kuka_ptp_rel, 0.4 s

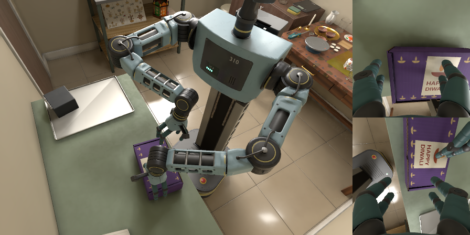R joints 85 22 -100 121 -112 90 -53, 361 -36 945, 22 -10 -97, 87 -44 24, 77, tips 18 -47 132, 19 46 132, -19 46 131, -19 -46 132. L joints 77 16 -95 71 -97 74 -60, 522 30 886, 0 -9 -100, -45 -89 8, 112, tips 19 68 130, 19 -67 130, -19 -67 130, -19 68 130. Torso joints 749. Base. Camera 731 248 1723, -48 -34 -81, -65 76 7

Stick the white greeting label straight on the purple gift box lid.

R: PTP_REL {A1 1.93, A2 24.99, A3 1.36, A4 7.60, A5 5.84, A6 -4.36, A7 -17.14}
R: GRIP(81.4)
L: PTP_REL {A1 1.24, A2 7.38, A3 -1.27, A4 14.33, A5 -2.29, A6 1.13, A7 6.56}
L: SET_thumb({thumb_x -0.2, thumb_y 1.3, thumb_z -0.6})
L: SET_index({index_x 0.0, index_y -1.3, index_z -0.6})
L: SET_middle({middle_x 0.0, middle_y -1.0, middle_z -0.4})
L: SET_ring({ring_x 0.0, ring_y 1.3, ring_z -0.8})
